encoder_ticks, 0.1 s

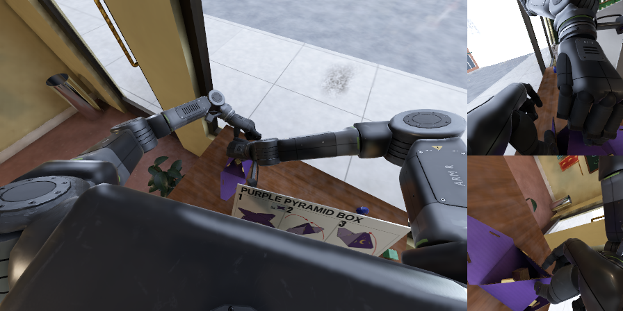R joints 79 16 -115 110 29 -42 31, 358 75 94, 37 -5 -93, 7 100 -3, 13, tips 15 27 125, 15 67 125, 7 44 73, -10 41 65, -22 39 59. L joints 50 29 -64 69 120 -71 -66, 414 46 106, -38 -36 -85, -5 93 -37, 28, tips 17 -17 107, 16 -77 108, 6 -44 74, -10 -40 66, -21 -39 60. Torso joints 391. Base. Head 15 61. Camera 56 18 664, 46 12 -88, 25 -97 0
2949,2234,738,3302,2380,1567,2396,13,15,27,125,15,67,125,7,44,73,-10,41,65,-22,39,59,2613,2375,1321,2830,3416,1235,1298,28,17,-17,107,16,-77,108,6,-44,74,-10,-40,66,-21,-39,60,391,0,0,2048,2215,2746

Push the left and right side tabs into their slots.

2949,2234,738,3302,2380,1567,2396,12,15,28,125,15,66,125,7,44,72,-10,41,65,-21,39,59,2610,2377,1321,2834,3417,1235,1299,29,16,-16,106,17,-77,107,6,-44,74,-10,-40,66,-21,-39,59,391,0,0,2048,2214,2745
